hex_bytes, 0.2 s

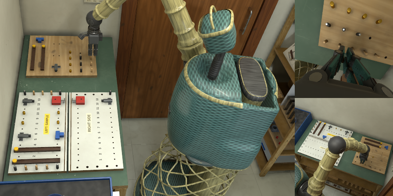R -126 1367 1624, -1 100 1, -14 -1 99, 8. Base. Camera 1472, 10 72 69, 99 -14 0

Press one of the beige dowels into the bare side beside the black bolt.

7C55B1802800800800FFF800800800
